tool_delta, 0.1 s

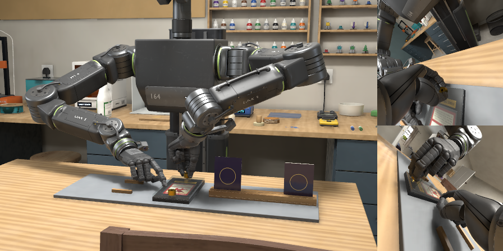R -93 349 1095, 26 89 -37, 51 -45 -73, 0, tips 28 65 79, 24 92 102, 4 34 54, -8 32 50, -19 31 46. L -1 316 1130, -1 100 0, 47 0 -88, 9, tips 14 -29 104, 20 -50 104, 4 -51 104, -8 -35 48, -18 -34 43. Base. Camera 354, 0 17 99, 100 0 0

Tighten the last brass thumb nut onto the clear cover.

R499497505502500500500t500501500i498483504m500500500r500500501l500500500 L499500499500501544491t500496499i499502499m500502499r500501501l500500500 B500500500
